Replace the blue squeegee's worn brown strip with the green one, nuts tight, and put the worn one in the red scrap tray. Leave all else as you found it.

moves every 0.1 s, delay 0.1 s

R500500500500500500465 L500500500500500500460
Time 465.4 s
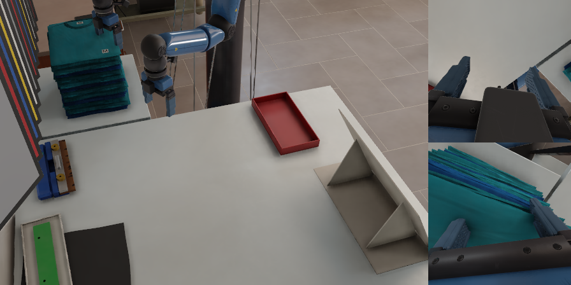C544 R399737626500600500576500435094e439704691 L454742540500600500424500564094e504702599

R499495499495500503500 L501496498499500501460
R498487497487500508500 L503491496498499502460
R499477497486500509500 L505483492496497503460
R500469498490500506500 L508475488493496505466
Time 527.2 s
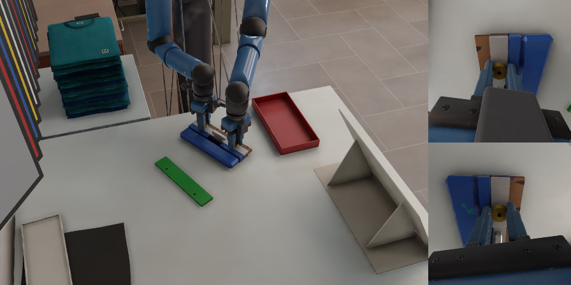C544 R489785565500600500540500592024e447738631 L517785540500600500426500432023e533716618

R500500500500450500500 L500500500500449500500
R500500500500449500500 L500500500500449500500
R500500500500449500500 L500500500500450501500
R500500500500449500500 L500500500500450501500
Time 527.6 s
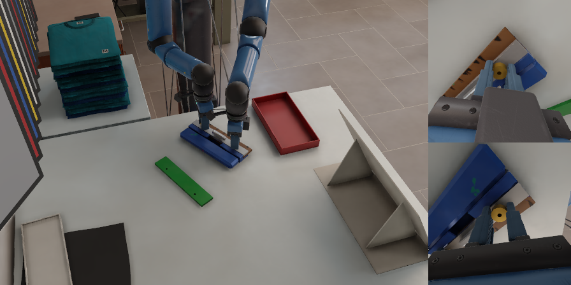C544 R489785565500600500463500593024e446738631 L517785540500600500496500400023e533716618

R500500500500449500500 L500500500500449500500
R500500500500449500500 L500500500500449500500
R500500500500449500500 L500500500500449500500
R500500500500450500500 L500500500500449500500
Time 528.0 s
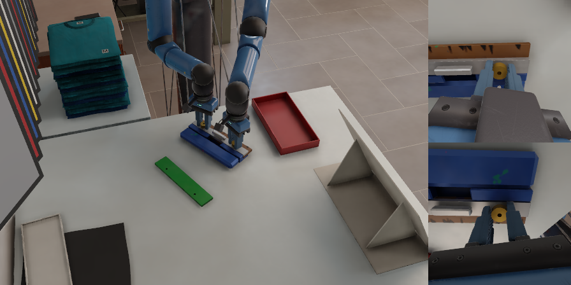C544 R489785565500600500408500540024e446738631 L517785540500600500567500426023e533716618

R500500500500463500500 L500500500500463500500
R500500500500484500500 L500500500500484500500
hold
hold
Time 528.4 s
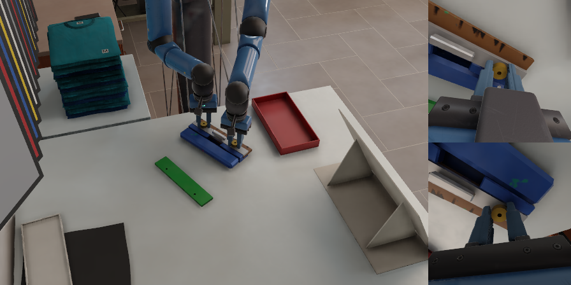C544 R489785565500600500400500498024e446738631 L517785540500600500592500462023e533716618

hold
hold
hold
hold
R500501500500500500510 L500500500500500500511
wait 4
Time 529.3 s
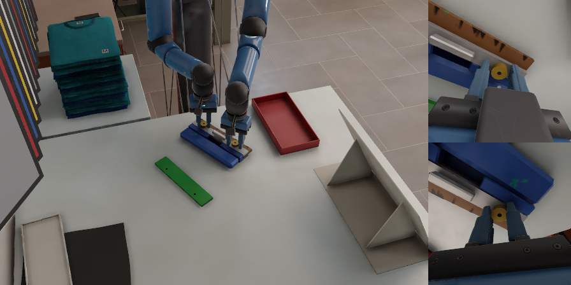C544 R489785565500600500400500498030e446738631 L517785540500600500592500462034e533716618

hold
R500499500500505500500 L500499500500505500500
R500499500500524500500 L500499500500524500500
R500500500500542500500 L500500500500542500500
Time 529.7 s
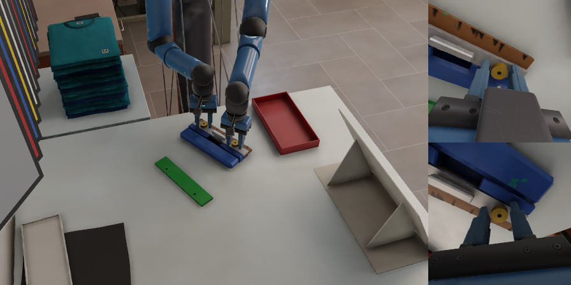C544 R489785565500600500400500506034e446738631 L517785540500600500589500454034e533716618

R500500500500549500500 L500500500500549500500
R500500500500550500500 L500500500500551500500
R500500500500551500500 L500500500500551500500
R500500500500551500500 L500500501500551500500
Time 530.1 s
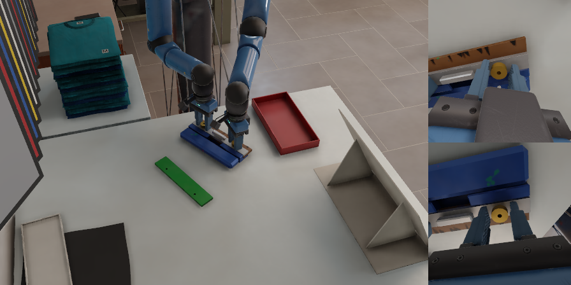C544 R489785564500600500431500573034e446738631 L517785540500600500533500406034e533716618

R500499500500551500500 L500499500500551500500
R500499501500551500500 L499499500500551500500
R500500500500551500500 L500500500500550500500
R500500500500550500500 L500500500500550500500
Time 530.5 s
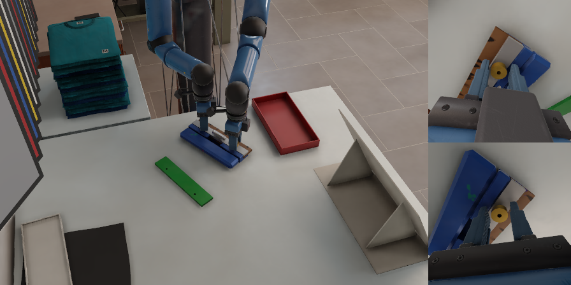C544 R489785565500600500503500600034e446738631 L517785540500600500456500410034e533716618

R501500500500550500500 L500500500500551500500
R500500500500551500500 L500500500500551500500
R500499500500551500500 L500500501500551500500
R500499500500551500500 L500499500500551500500
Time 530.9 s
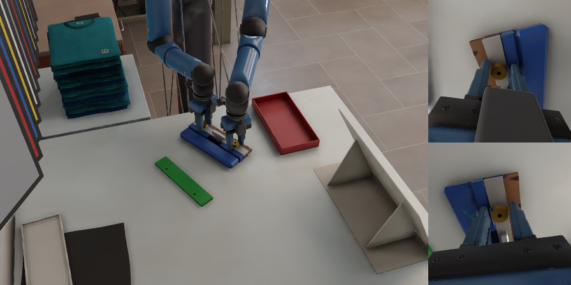C544 R489785564500600500573500568034e446738631 L517785540500600500406500467034e533716618

R500500500500551500500 L500499500500550500500
R500500500500551500500 L500500500500551500500
R500500500500551500500 L500500500500551500500
R500500501500550500500 L500500500500551500500
